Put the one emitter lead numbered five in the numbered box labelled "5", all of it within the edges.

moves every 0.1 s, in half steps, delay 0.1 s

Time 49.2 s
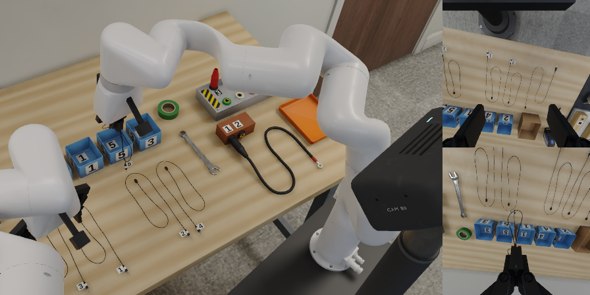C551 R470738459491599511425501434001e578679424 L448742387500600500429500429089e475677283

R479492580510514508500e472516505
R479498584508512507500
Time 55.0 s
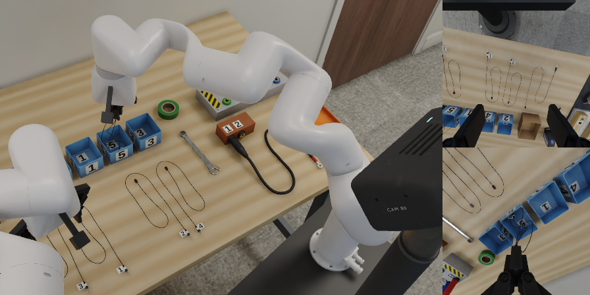C551 R466761483501600506400500510000e560692429 L448742387500600500429500429089e475677283

R497556494495542502500
R497556494495542502500
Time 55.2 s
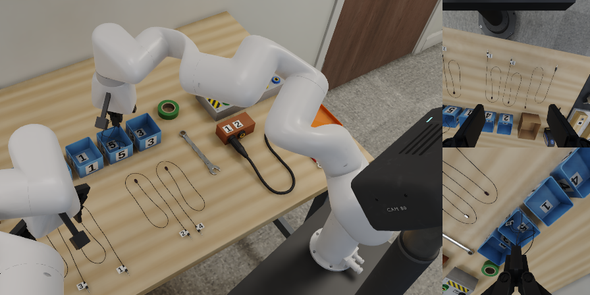C551 R466767482501600503403500524000e559693429 L448742387500600500429500429089e475677283

R497556494495542502500
R496554495496544503500
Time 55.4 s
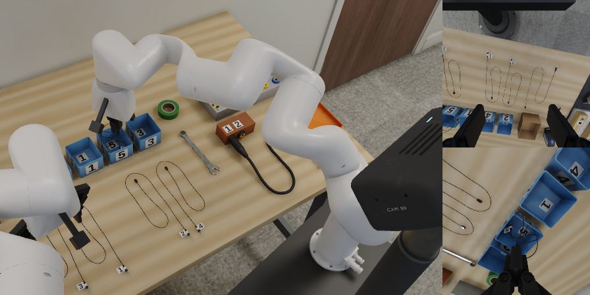C551 R466772482501600501407500537000e557695429 L448742387500600500429500429089e475677283

R495552497499544502500
R495552497500542500500
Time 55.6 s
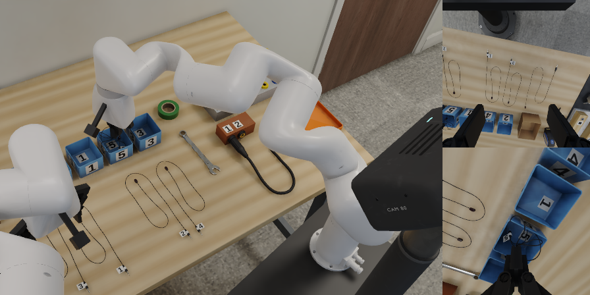C551 R465779481500600500416500554000e555697428 L448742387500600500429500429089e475677283

R496548498502542501500e483518486
R496544498502540501500
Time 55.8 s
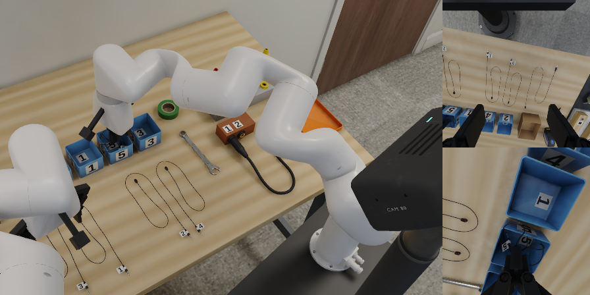C551 R465784481501600500424501565000e554699428 L448742387500600500429500429089e475677283

R497536496500538500500
R498524499500524500500
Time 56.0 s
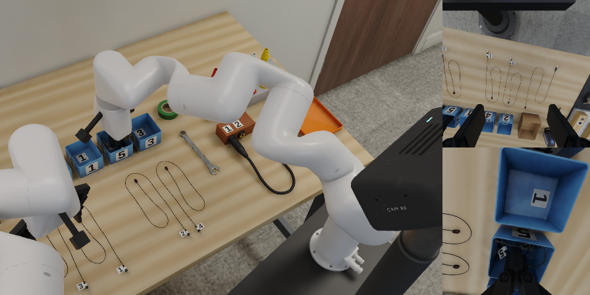C551 R464787481500600500431500573000e553699427 L448742387500600500429500429089e475677283

hold
hold
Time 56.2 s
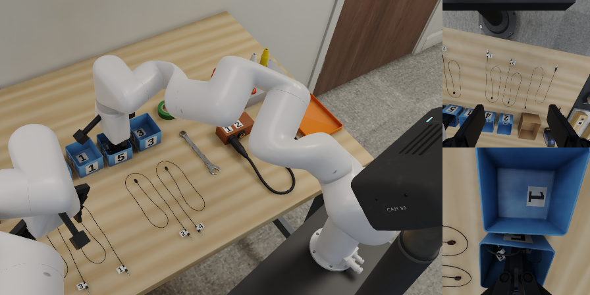C551 R464790481500600500440500580000e552701426 L448742387500600500429500429089e475677283

hold
hold
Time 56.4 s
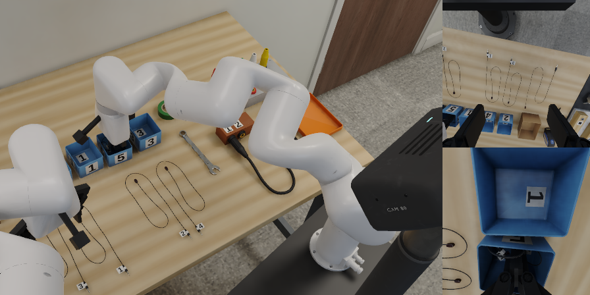C551 R464790481500600500439500580000e552701426 L448742387500600500429500429089e475677283

hold
hold
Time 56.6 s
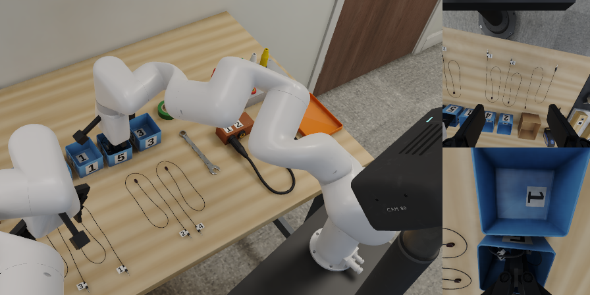C551 R464790481500600500439500580000e552701426 L448742387500600500429500429089e475677283

hold
hold
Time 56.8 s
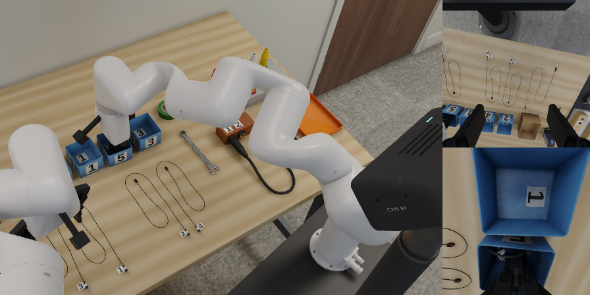C551 R464790481500600500439500579000e552701426 L448742387500600500429500429089e475677283

hold
hold
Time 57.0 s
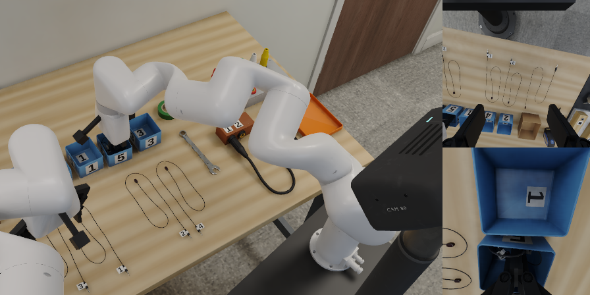C551 R464790481500600500439500579000e552701426 L448742387500600500429500429089e475677283

hold
hold
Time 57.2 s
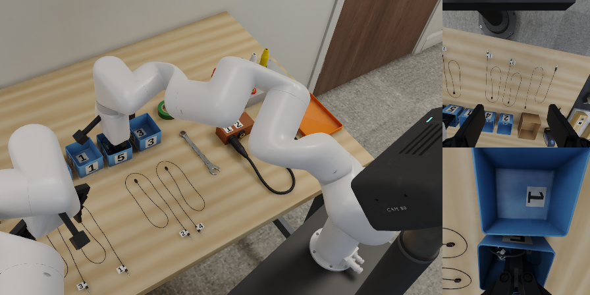C551 R464790481500600500439500579000e552701426 L448742387500600500429500429089e475677283

hold
hold
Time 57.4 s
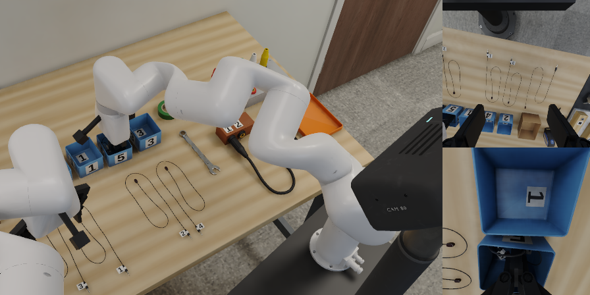C551 R464790481500600500439500579000e552701426 L448742387500600500429500429089e475677283

hold
hold
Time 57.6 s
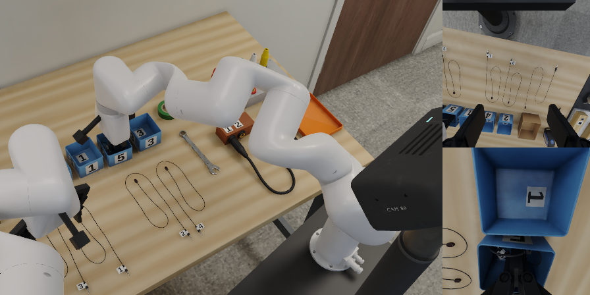C551 R464790481500600500439500579000e552701426 L448742387500600500429500429089e475677283

hold
hold
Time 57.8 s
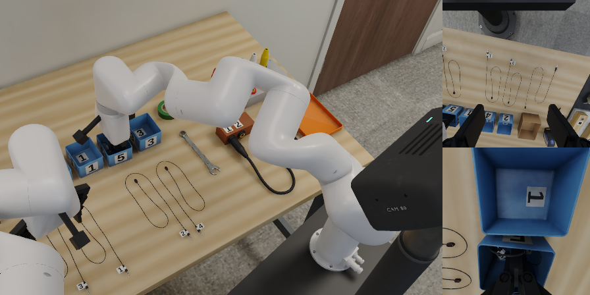C551 R464790481500600500439500579000e552701426 L448742387500600500429500429089e475677283

hold
hold
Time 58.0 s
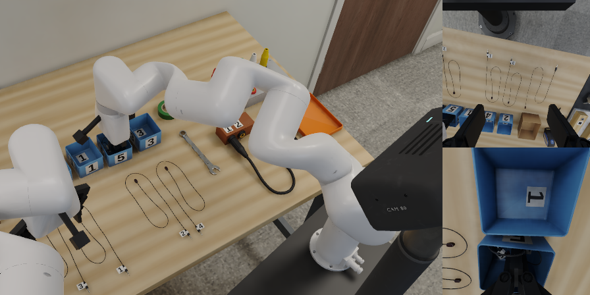C551 R464790481500600500439500579000e552701426 L448742387500600500429500429089e475677283

hold
hold
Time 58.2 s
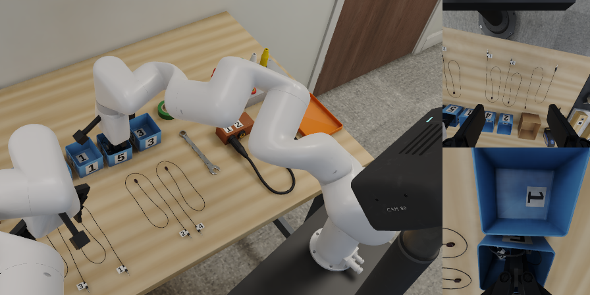C551 R464790481500600500439500579000e552701426 L448742387500600500429500429089e475677283

hold
hold
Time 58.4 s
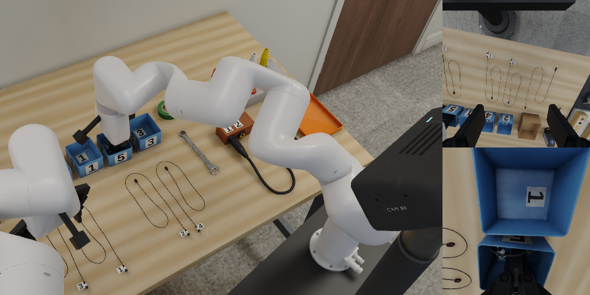C551 R464790481500600500439500579000e552701426 L448742387500600500429500429089e475677283

R500500500500502500516
hold
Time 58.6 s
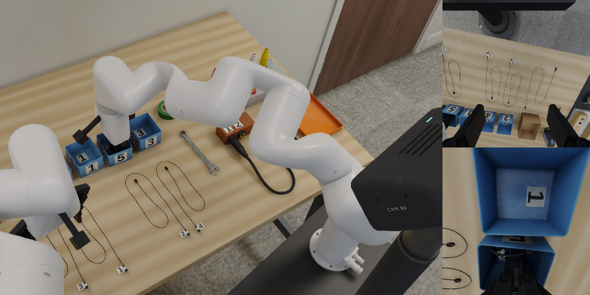C551 R464790481500600500439500579000e552701426 L448742387500600500429500429089e475677283

R500500500500500500500
hold
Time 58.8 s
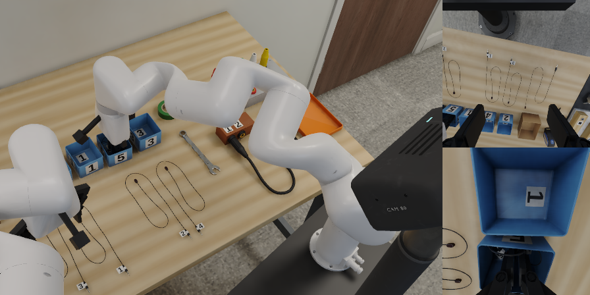C551 R464790481500600500440500580016e552701426 L448742387500600500429500429089e475677283

R500496500
R501478498
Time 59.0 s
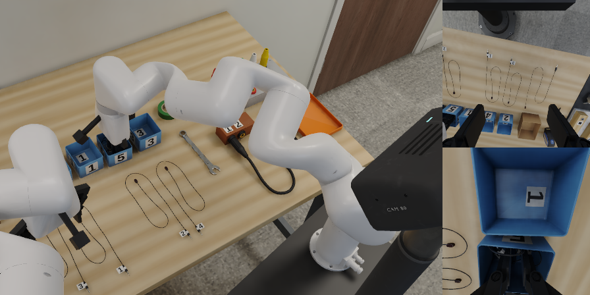C551 R464790481500600500440500580016e552701426 L448742387500600500429500429089e475677283

R499456497
R499432497
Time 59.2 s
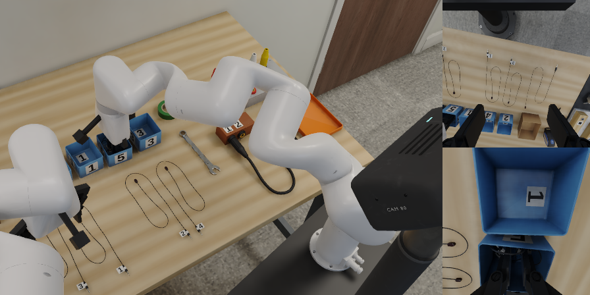C551 R464787480500600500440500580016e553699426 L448742387500600500429500429089e475677283

R501420498500500500529
R503406499
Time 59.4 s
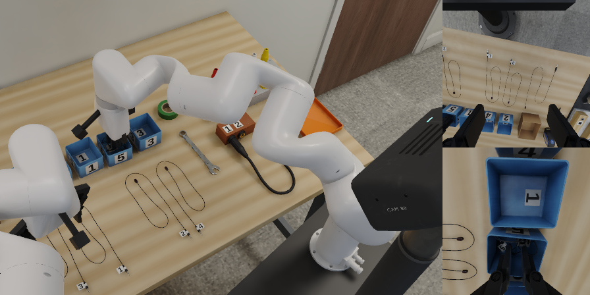C551 R464783480500600500440500580016e554698426 L448742387500600500429500429089e475677283

R503402499500500500540
R506412501498500499540e513486500
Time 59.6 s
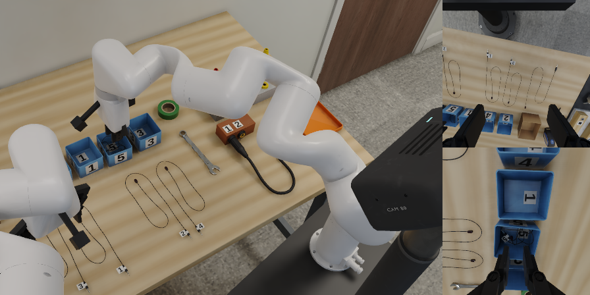C551 R464771480499600500440499580038e557695427 L448742387500600500429500429089e475677283

R510424503498500499540
R509446500498500499523
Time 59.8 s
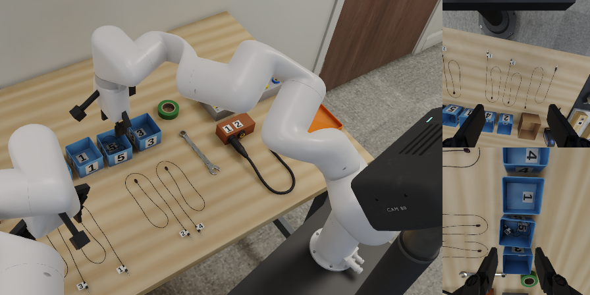C551 R465765480499600500440499580067e558694427 L448742387500600500429500429089e475677283

R507464499
R506484501501500498500
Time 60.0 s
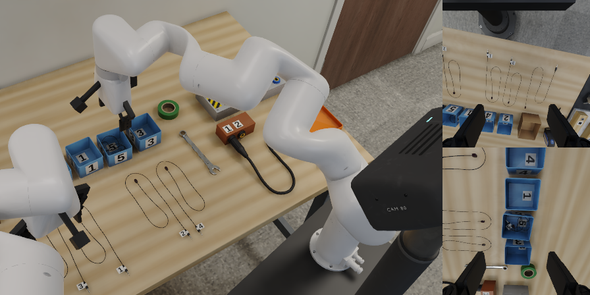C551 R466758480499600500440500580089e559693427 L448742387500600500429500429089e475677283

hold
hold
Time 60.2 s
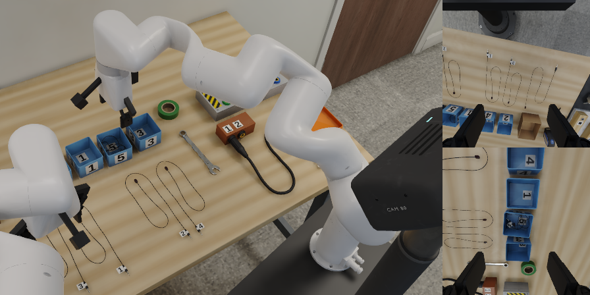C551 R467757480500600500440500580089e559692427 L448742387500600500429500429089e475677283

hold
hold
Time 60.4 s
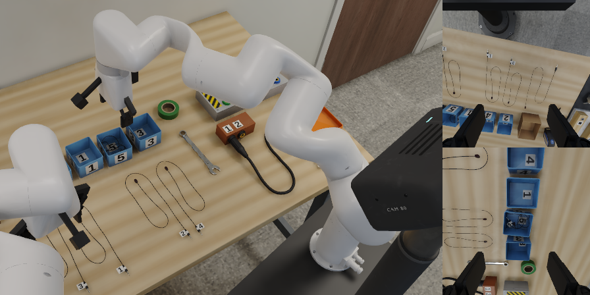C551 R467756480500600500439500580089e559692427 L448742387500600500429500429089e475677283

hold
hold
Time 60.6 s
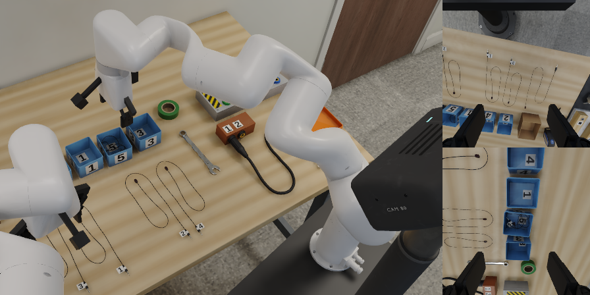C551 R467757480500600500439500580089e559692427 L448742387500600500429500429089e475677283

hold
hold
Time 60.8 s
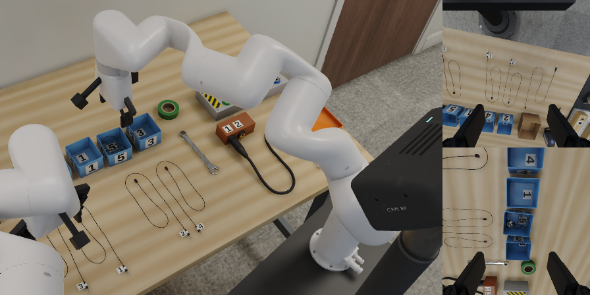C551 R467757480500600500439500580089e559692427 L448742387500600500429500429089e475677283

hold
hold
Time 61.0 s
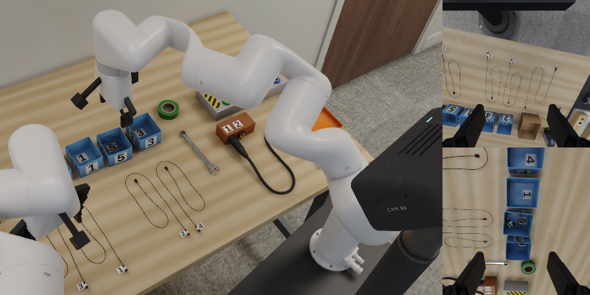C551 R467757480500600500439500580089e559692427 L448742387500600500429500429089e475677283

done
